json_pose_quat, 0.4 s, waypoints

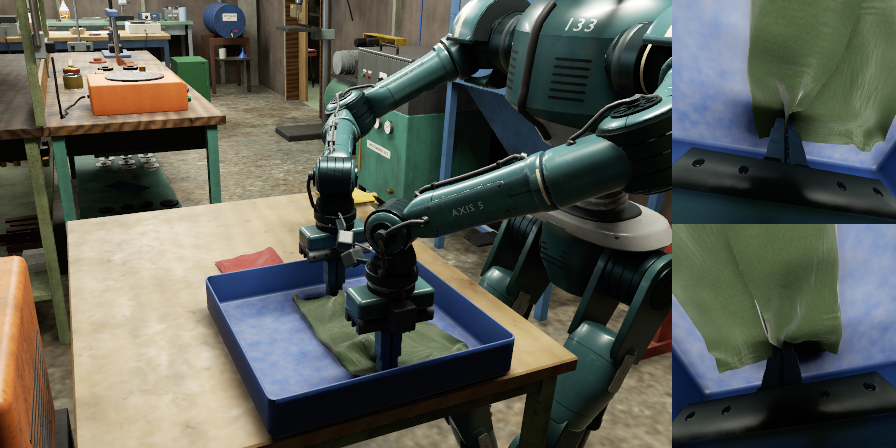R 465 -73 21, -1 -1 -100, 100 -6 -1, 2. L 496 153 22, 0 1 -100, -100 8 0, 2. Base. Camera 891 757 518, -43 -83 -37, -89 45 2
{"right": {"position": [0.465, -0.073, 0.021], "rotation": [0.001, -0.727, -0.687, 0.005], "gripper": 0.002}, "left": {"position": [0.496, 0.153, 0.022], "rotation": [0.001, -0.678, 0.735, 0.003], "gripper": 0.002}, "base": [0.000, 0.000, 0.000]}

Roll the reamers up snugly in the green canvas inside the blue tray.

{"right": {"position": [0.464, -0.073, 0.023], "rotation": [0.000, -0.727, -0.687, 0.005], "gripper": 0.003}, "left": {"position": [0.496, 0.153, 0.025], "gripper": 0.003}}
